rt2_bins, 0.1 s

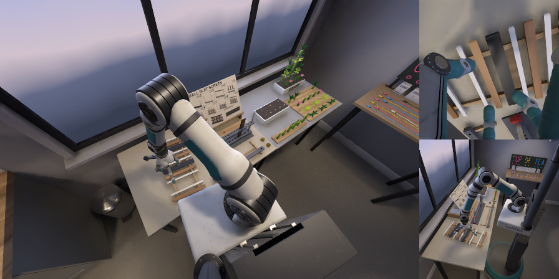R 466 226 133, 0 -1 -100, 32 -95 1, 71, tips 0 -43 147, 113 -36 129, 25 35 147, -26 35 147, -109 -36 132. Base. Camera 7 160 1015, 50 -23 -83, -41 -91 0

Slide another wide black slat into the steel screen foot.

0 132 143 118 128 128 118 141 128 128 128 128 128 128 128 128 128 128 128 128 128 128 128 128 128 128
